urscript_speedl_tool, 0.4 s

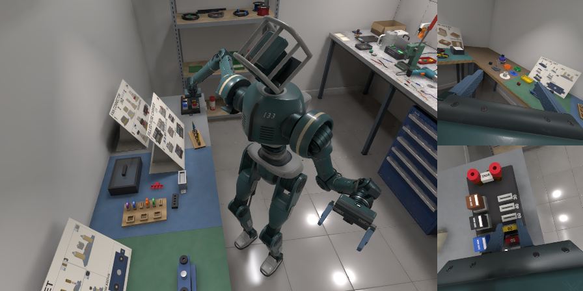R -210 955 1602, -4 89 45, 99 -1 11, 28. L 334 719 420, -68 7 -73, -73 -5 68, 110. Base. Camera 1029, -3 65 76, 100 4 0

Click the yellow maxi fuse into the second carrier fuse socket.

speedl(in_tool([-0.012, -0.002, 0.023, 0.00, 0.00, 0.00]), a=5) # right
rq_move(211) # right
speedl(in_tool([0.000, 0.000, 0.000, 0.00, 0.00, 0.00]), a=5) # left
rq_move(0) # left
set_base([0.000, 0.000, 0.000])
